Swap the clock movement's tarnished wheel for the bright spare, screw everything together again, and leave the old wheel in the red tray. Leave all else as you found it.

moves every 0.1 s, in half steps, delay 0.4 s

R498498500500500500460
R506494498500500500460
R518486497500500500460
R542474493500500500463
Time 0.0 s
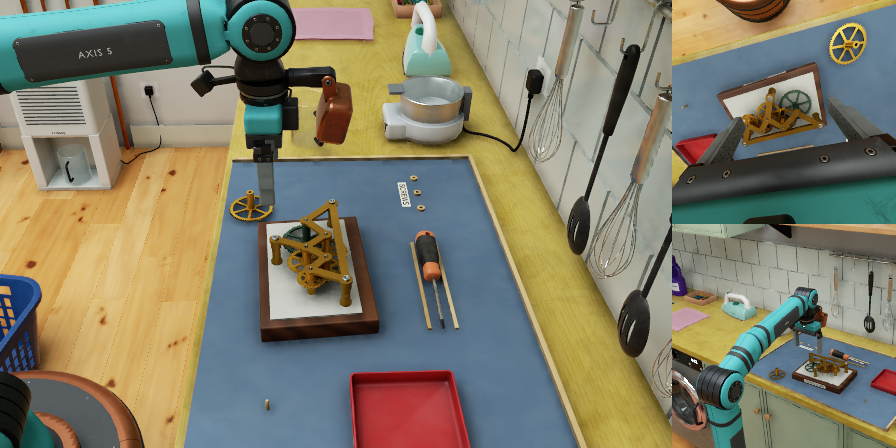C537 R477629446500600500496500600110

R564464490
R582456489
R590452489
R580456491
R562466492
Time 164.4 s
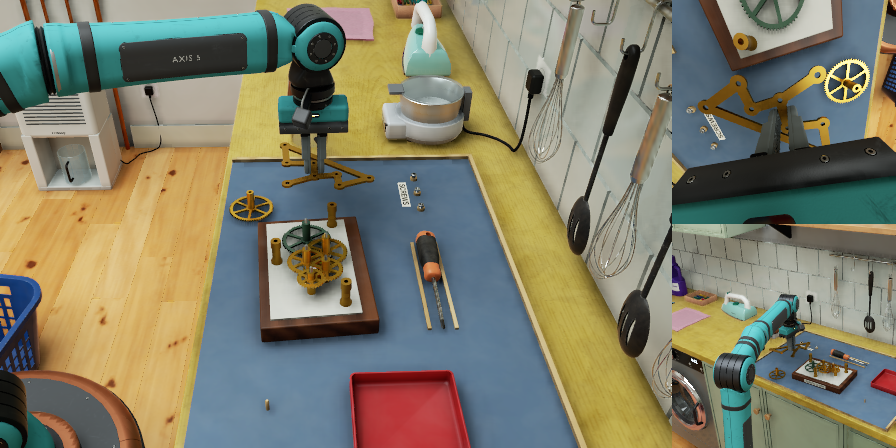C537 R492654486500600500400500490012

hold
hold
hold
hold
hold
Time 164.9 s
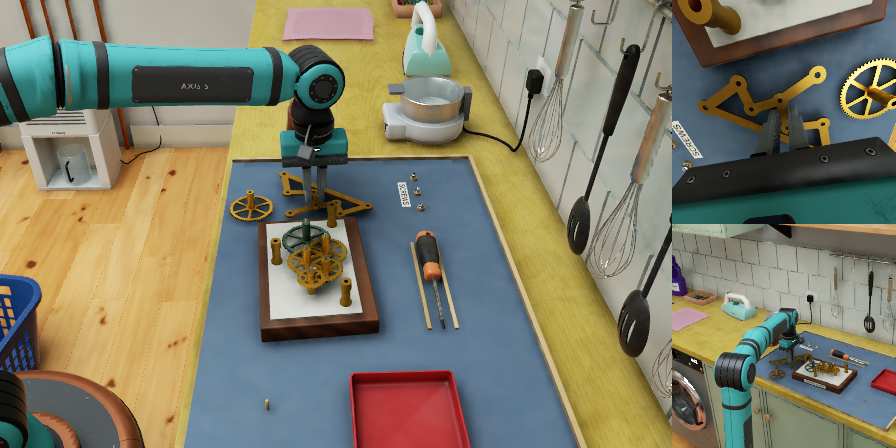C537 R492667486500600500401500489012

hold
R498496496
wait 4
R498502498
R498508500
R498512500
R498512500
R498508498
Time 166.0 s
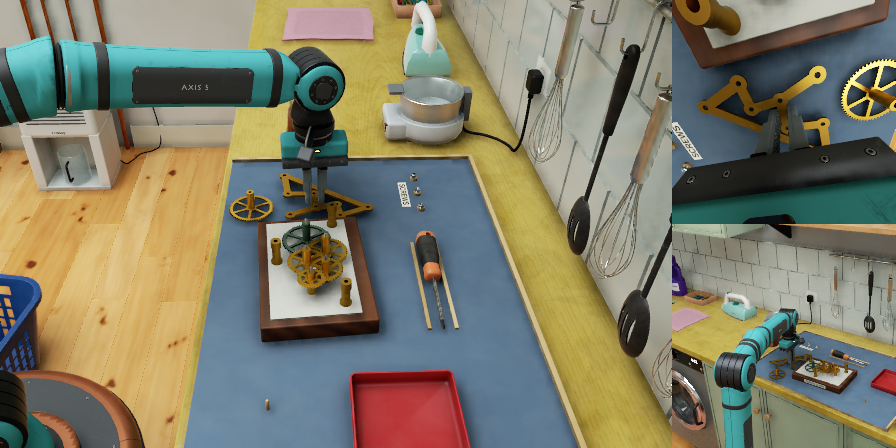C537 R492667486500600500401500489012

hold
hold
hold
R498498498500500500510
R498498498500500500508
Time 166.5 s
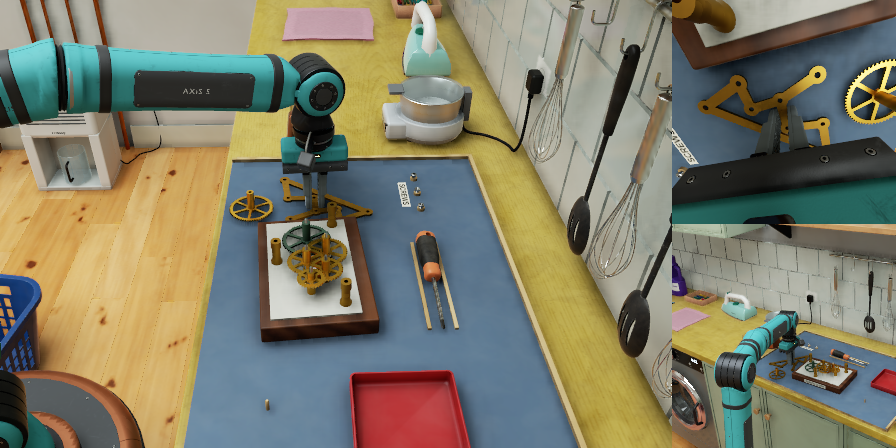C537 R492670486500600500401500489012

hold
hold
R498494500
R498476500
R498452500
R498416498
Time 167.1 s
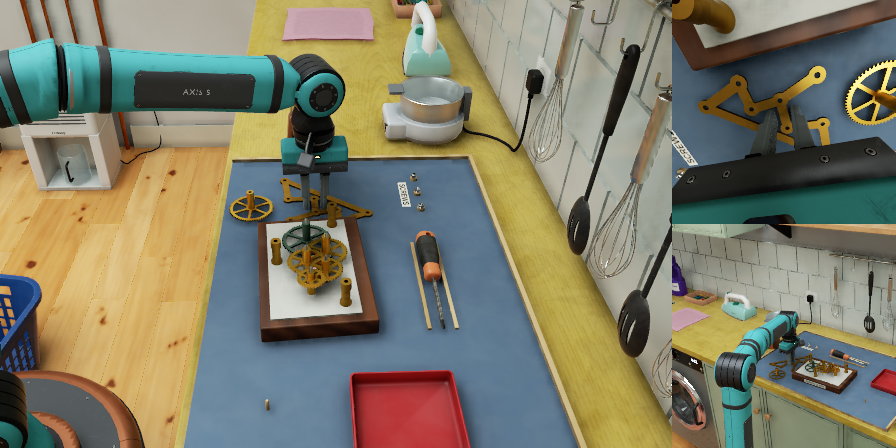C537 R492670486500600500401500489020

R499388494500504500504
R498380482500520500500
R497390468500542500500
R497424446500570500500
R498456426500596500500
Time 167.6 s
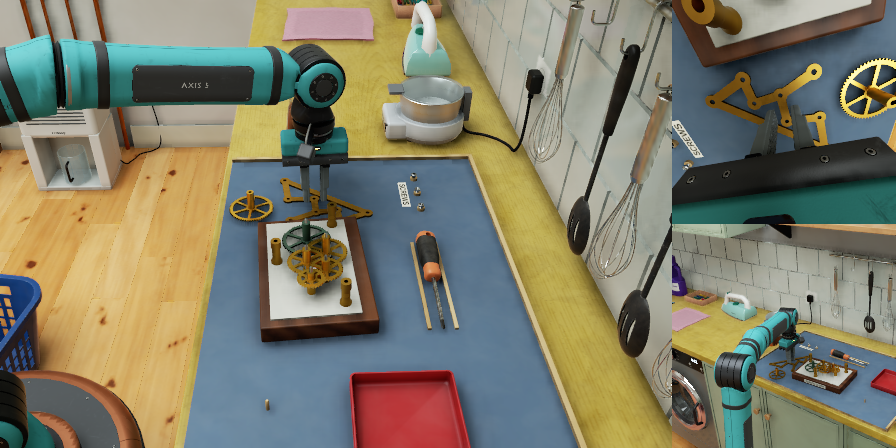C537 R492662486500600500401500489021

R499480412500612500500
R500492408500620500500
R499496408500622500500
R498498407499624498500
R498498405499624499500
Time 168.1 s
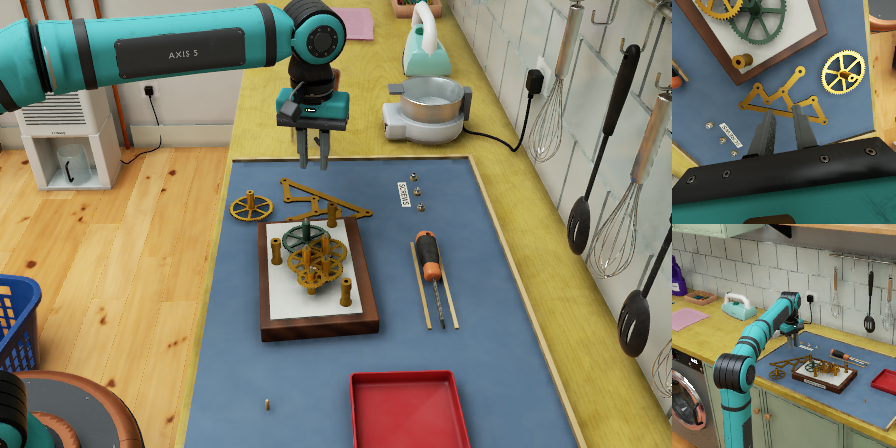C537 R492645477500600500404500530024

R498498405498624499500
R499498407500624500500
R498498407500624500500
R498498407498624500500
R497498406498624500500
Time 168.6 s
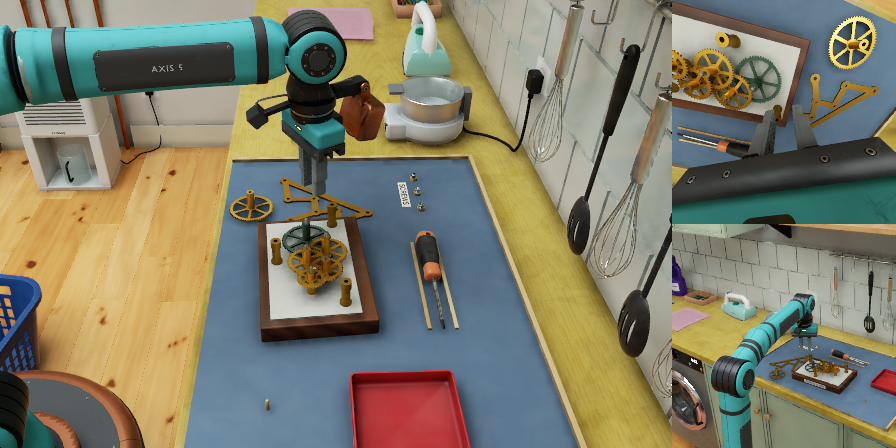C537 R492645458500600500462500592024

R499498408498624500500
R500498409498622501500
R499500412498618501500
R499504418499610501500
R498514436498586499500
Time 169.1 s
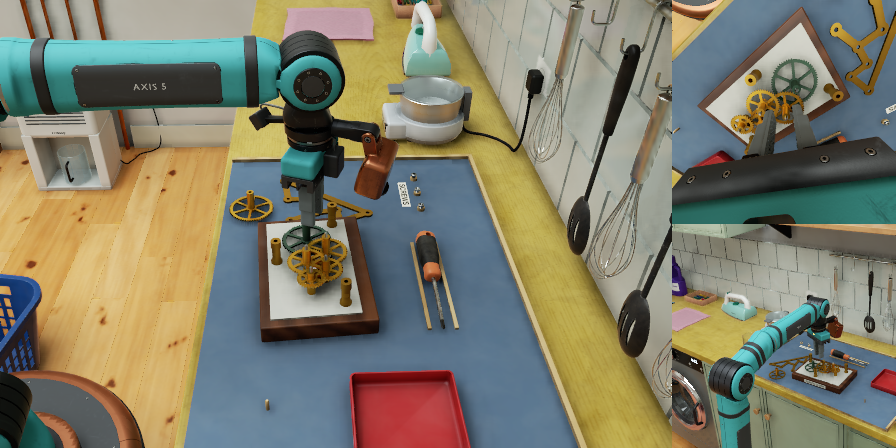C537 R492645441500600501539499592024

R498522456498558499500
R497518478498530499500
R498510491
R499502498500504500500
hold
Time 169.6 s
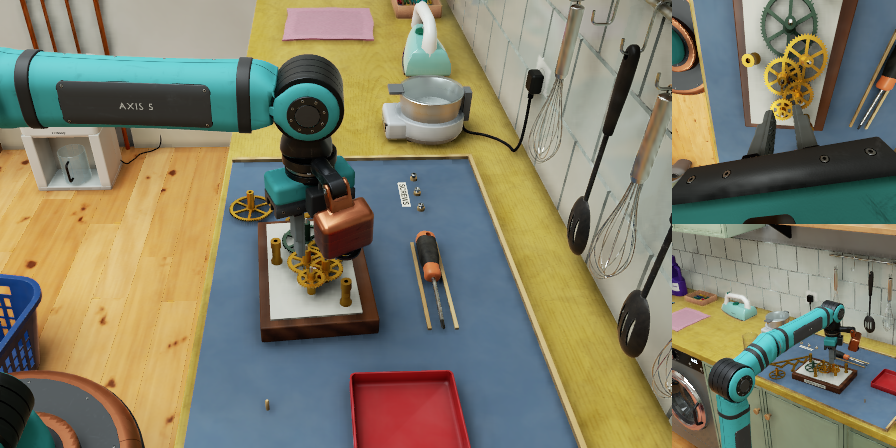C537 R492646423500600501595500530024

hold
hold
hold
R498498502
R497498503
hold
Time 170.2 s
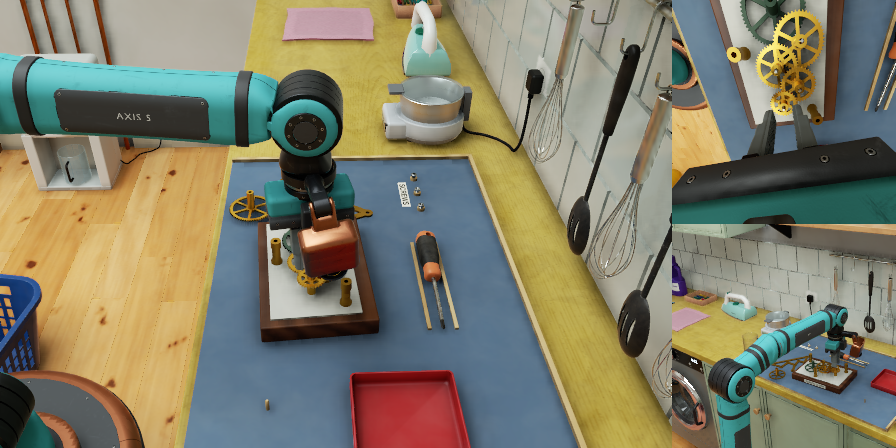C537 R492648421500600500598500521024

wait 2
R498512500
R498524500
R498532502
R498530502
R498520502
hold
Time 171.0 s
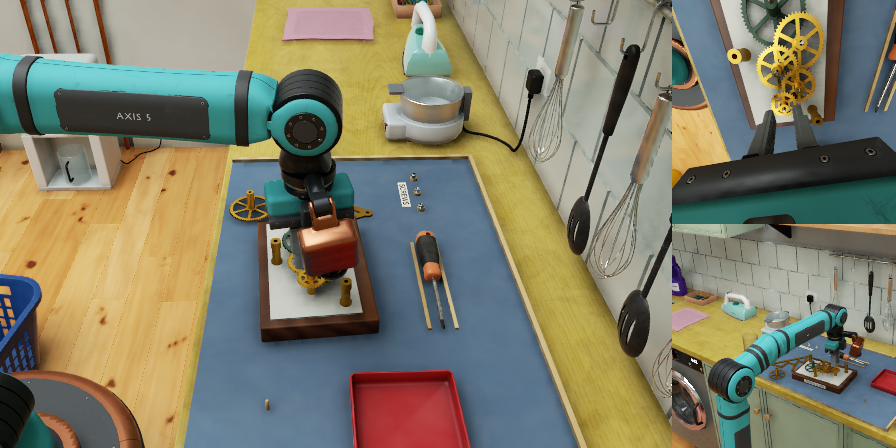C537 R492649421500600500598500521024

hold
R498498500500500500495
hold
R498498500500500500495
hold
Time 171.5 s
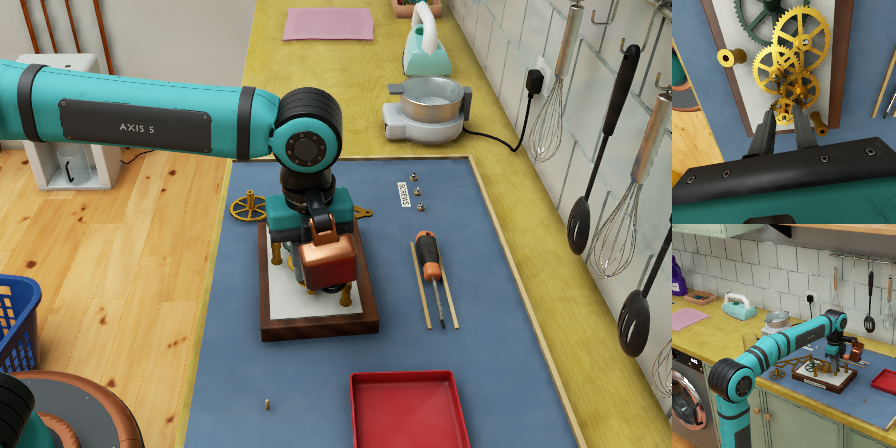C537 R492654421500600500598500521024

R498498500500500500496
hold
R498498500500500500497
hold
R498494500500500500497
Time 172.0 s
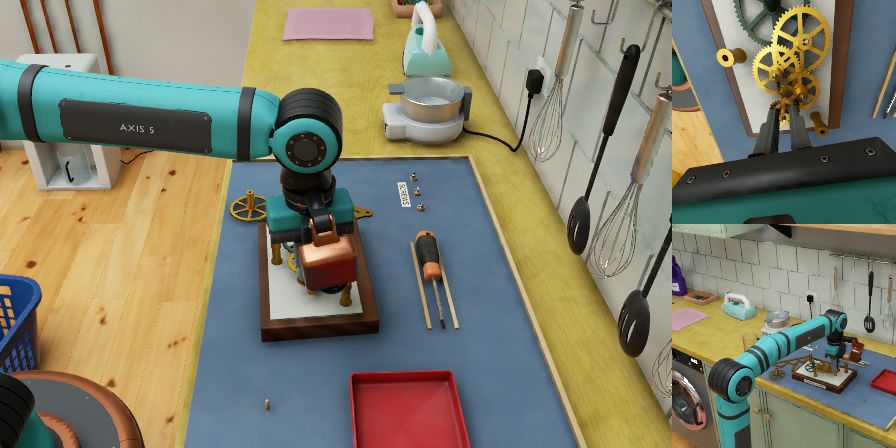C537 R492654421500600500598500521012

R498482500500500500497
R498464500500500500497
R498448502500500500497
R498438500500500500497
R498438498500500500497
R500442490500500500497
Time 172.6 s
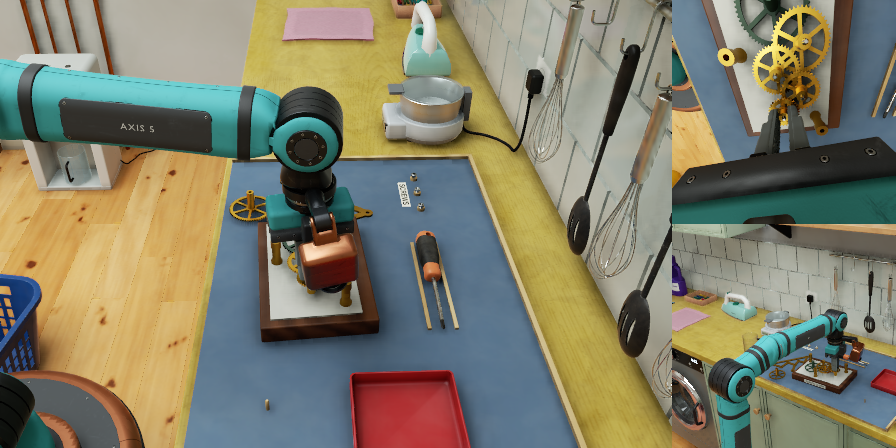C537 R492652421500600500598500521012

R500454463500500500505
R501466431
R502482396
R502496378
R503524382
